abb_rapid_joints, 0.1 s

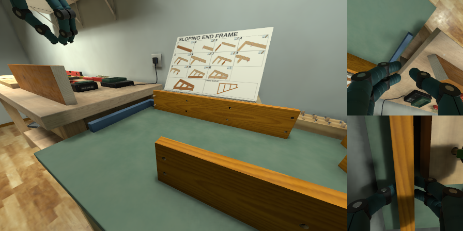R joints 81 93 -97 52 -58 70 90, 411 -695 78, 1 1 -100, 49 87 1, 22, tips 0 -19 146, 12 20 146, -12 19 146. L joints 114 82 -80 107 -85 82 141, 522 271 287, 33 1 -94, 0 100 1, 12, tips 0 15 146, 12 -14 146, -12 -14 147. Torso joints 455. Base. Head 0 25. Camera 198 0 232, 91 0 -42, 0 -100 0
T_ROB_R: MoveAbsJ [80.5,92.9,-97.1,52.2,-58.1,69.6,90.3], vmax, fine, tool0;
T_ROB_R: g_MoveTo 21.8;
T_ROB_R: Set_thumb [0.0,-19.3,145.5];
T_ROB_R: Set_index [11.5,19.7,146.3];
T_ROB_R: Set_middle [-11.5,19.5,146.3];
T_ROB_L: MoveAbsJ [113.9,81.9,-79.8,107.1,-84.7,82.0,141.2], vmax, fine, tool0;
T_ROB_L: g_MoveTo 12.3;
T_ROB_L: Set_thumb [0.0,15.3,145.7];
T_ROB_L: Set_index [11.5,-14.2,146.3];
T_ROB_L: Set_middle [-11.5,-14.0,146.8];
Set_torso [454.8];
Set_base [0.0,0.0,0.0];
Set_head [0.0,24.9];

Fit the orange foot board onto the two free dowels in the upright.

T_ROB_R: g_MoveTo 3.1;
T_ROB_R: Set_thumb [0.0,-4.1,139.5];
T_ROB_R: Set_index [11.5,8.6,142.7];
T_ROB_R: Set_middle [-11.5,8.5,142.6];
T_ROB_L: g_MoveTo 12.4;
T_ROB_L: Set_thumb [0.0,15.4,145.3];
T_ROB_L: Set_index [11.5,-14.5,145.9];
T_ROB_L: Set_middle [-11.5,-13.9,146.8];
Set_base [0.0,0.2,0.0];
